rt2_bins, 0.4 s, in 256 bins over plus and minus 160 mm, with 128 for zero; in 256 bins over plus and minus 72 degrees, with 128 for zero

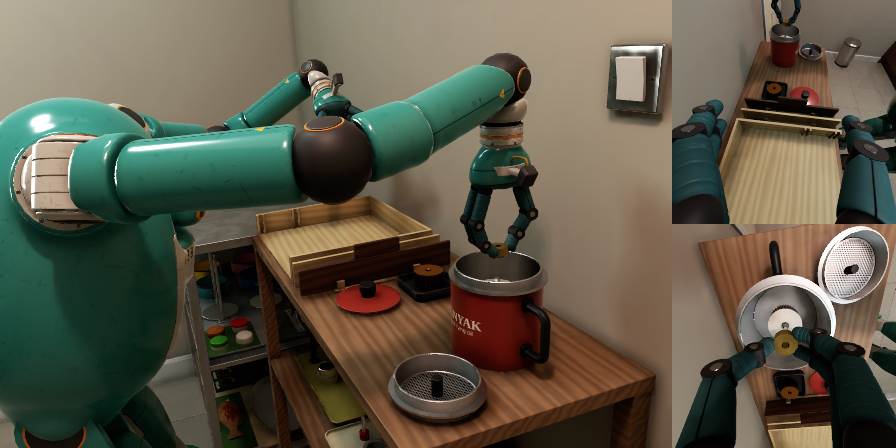R 601 -279 177, 0 -1 -100, -100 -1 0, 18, tips 0 -18 145, 12 16 146, -12 17 147. L 520 216 272, 12 -82 -56, -99 -16 2, 126, tips 0 75 145, 12 -74 147, -12 -74 147. Camera 188 -981 479, 22 93 -31, 96 -25 -7

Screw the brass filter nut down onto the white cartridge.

0 129 129 116 128 128 128 249 128 128 128 128 128 128 128 128 128 128 128 128 128 128 128 0 128 128 128 128 128 128 128 128 128
